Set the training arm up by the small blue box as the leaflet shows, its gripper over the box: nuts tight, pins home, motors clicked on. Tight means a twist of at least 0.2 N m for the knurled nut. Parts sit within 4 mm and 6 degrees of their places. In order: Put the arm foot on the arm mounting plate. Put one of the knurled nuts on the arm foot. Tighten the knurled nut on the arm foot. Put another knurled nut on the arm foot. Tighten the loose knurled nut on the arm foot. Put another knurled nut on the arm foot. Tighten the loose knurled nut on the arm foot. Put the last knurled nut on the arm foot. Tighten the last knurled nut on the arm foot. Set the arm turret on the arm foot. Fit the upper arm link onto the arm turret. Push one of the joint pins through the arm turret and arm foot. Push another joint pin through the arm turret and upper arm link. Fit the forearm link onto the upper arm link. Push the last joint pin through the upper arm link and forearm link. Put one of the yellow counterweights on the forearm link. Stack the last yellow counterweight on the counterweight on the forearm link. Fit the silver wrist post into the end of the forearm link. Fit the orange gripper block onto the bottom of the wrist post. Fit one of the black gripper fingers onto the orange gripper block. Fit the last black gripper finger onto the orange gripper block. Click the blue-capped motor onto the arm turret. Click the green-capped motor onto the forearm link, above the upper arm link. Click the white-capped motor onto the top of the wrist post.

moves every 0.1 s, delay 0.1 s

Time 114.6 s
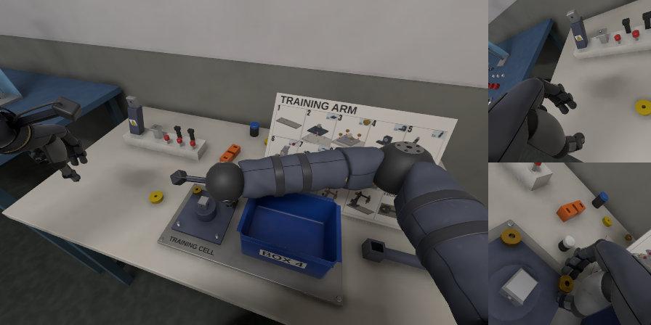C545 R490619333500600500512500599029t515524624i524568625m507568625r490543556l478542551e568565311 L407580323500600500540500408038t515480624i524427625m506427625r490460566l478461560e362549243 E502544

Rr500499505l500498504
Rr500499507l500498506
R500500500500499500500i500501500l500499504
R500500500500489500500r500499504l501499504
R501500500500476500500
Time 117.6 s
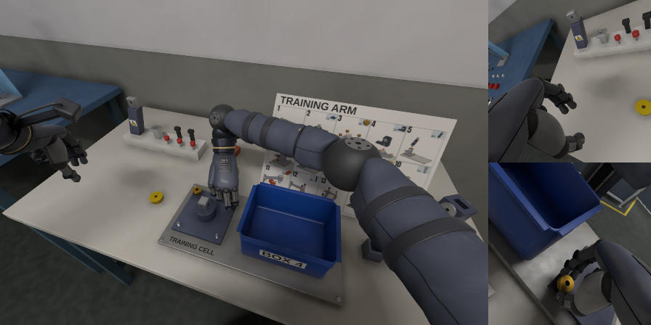C545 R490620333500600500505500400022t515527625i524564626m507565626r490540566l479539559e546564311 L407580324500600500540500408038t515480624i524427625m506427625r490460566l478461560e362549243 E502544

Rt501510497i498494497m499496497r500500498l500501498
Rt501516495i498491496m499493496r500500497
Rt501516495l501500497
R500500500500504500500i499490497m500492497r500500497l501500498
R500500500500517500500r500500497l501500498e514500502
R500500500500531500500l500500498
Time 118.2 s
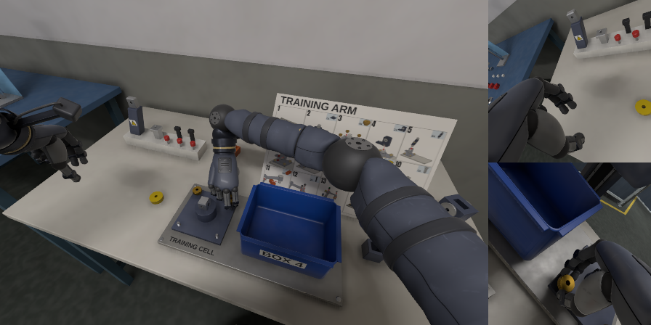C545 R490620333500600500499500400019t515529624i524563625m506564625r490540562l479539556e549564312 L407580323500600500540500408038t515480624i524427625m506427625r490460566l478461560e362549243 E502544

R500500500500543500500m500493498r500500497l500500498e542504501
R500500500500550500500
R501500501500552500500t502515496r500500497l500501498e554501494
R501500501500552501500
R500500501501551501500
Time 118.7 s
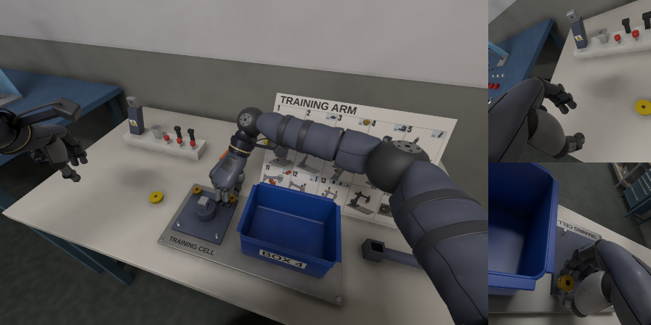C545 R490620333501600500423501436019t514529624i525563625m506564625r491540559l479540553e574565310 L407580324500600500540500408038t515480624i524427625m506427625r490460566l478461560e362549243 E502544

R500500501501549501500r499501499l500501498e539482490
R500500501500543501500
R500500501500536500500e515472496
R500500501500533500500r500501499l500501499
R501500500500532500500e504478498
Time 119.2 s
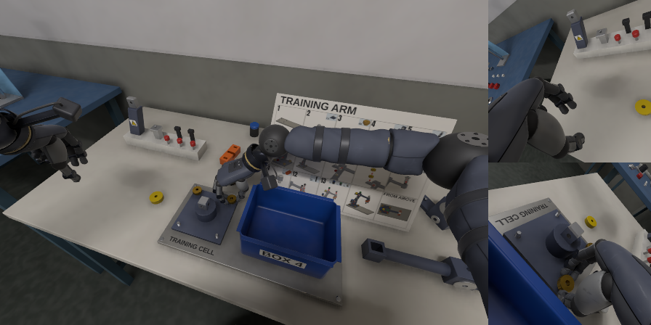C545 R490620333501600500401501511019t515529624i525563625m506564625r490541557l478541551e587552307 L407580324500600500540500408038t515480624i524427625m506427625r490460566l478461560e362549243 E502544

R501500500500532500500e504500498 Le500500500
R500500500500532500500t503516495r500502499e503521499 Le500499500
R500500500500537500500e500537499
R500500501500545500500
R500500501500550500500
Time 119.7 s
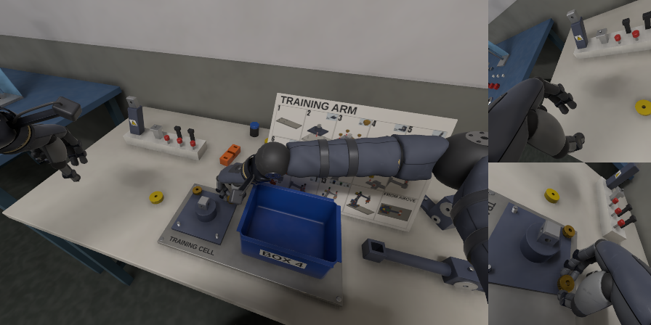C545 R490620333500600499428501570019t515529624i525563625m506564625r490543556l478542551e586562307 L407580324500600500540500408038t515480624i524427625m506427625r490460566l478461560e362549243 E502544

R500500501501552500500
R500500501501549500500
R500500501500542499500e462503509
R500500500500529499500
R500500500500513499500
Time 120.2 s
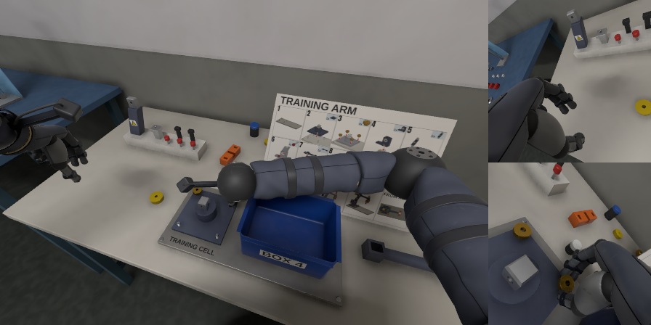C545 R490620333499600501510500600019t515529624i525562625m506563625r490543556l478542550e569567311 L407580323500600500540500408038t515480624i524427625m506427625r490460566l478461560e362549243 E502544

hold
hold
Rt502508498i499495499m500497499
Rt499500500i500499500m500499500
Rt500498500i500502500m500502500
Rt500498500i500503500m500503500
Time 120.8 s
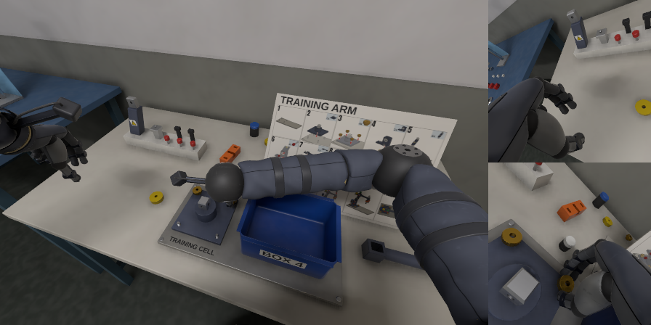C545 R490620333500600500512500599022t514527624i525563626m506564625r490543556l478542550e568567311 L407580324500600500540500408038t515480624i524427625m506427625r490460566l478461560e362549243 E502544

Rt500497500i500504500m500504500
Rt500495500i500507500m500506500r500499502l500499501
Ri499506500m500505500r500496503l501498505
Rt501498500r500499505l500498504
Rm500502500r500499504l501498506
